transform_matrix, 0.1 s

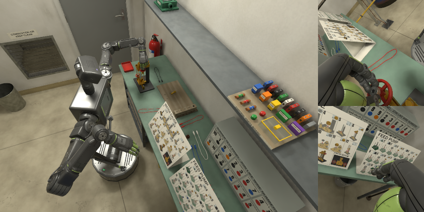R 304 -314 1205, 0 0 -100, 100 1 0, 96, tips 15 -12 123, 21 106 124, 4 106 125, -13 107 122, -28 104 102. L 287 486 1119, 3 2 -100, -18 98 1, 9, tips 15 -34 125, 23 -59 125, 5 -57 124, -10 -43 56, -22 -42 51. Base. Camera 469 -683 2114, 0 60 -80, 100 6 4
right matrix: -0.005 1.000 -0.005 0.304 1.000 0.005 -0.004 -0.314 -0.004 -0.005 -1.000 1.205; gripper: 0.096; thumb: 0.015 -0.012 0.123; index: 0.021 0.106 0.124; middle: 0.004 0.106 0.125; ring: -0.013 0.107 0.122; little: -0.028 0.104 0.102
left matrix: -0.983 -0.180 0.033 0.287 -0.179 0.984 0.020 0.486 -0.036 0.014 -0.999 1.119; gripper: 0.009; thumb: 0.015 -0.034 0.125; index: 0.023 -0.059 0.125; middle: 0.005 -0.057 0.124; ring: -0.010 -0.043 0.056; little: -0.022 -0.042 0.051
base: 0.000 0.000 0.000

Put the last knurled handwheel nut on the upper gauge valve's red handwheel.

right matrix: -0.005 1.000 -0.005 0.303 1.000 0.005 -0.004 -0.314 -0.004 -0.005 -1.000 1.205
left matrix: -0.984 -0.176 0.033 0.288 -0.175 0.984 0.021 0.486 -0.036 0.015 -0.999 1.118; gripper: 0.000; thumb: 0.014 -0.048 0.121; index: 0.022 -0.054 0.123; middle: 0.005 -0.049 0.120; ring: -0.011 -0.043 0.055; little: -0.021 -0.041 0.051
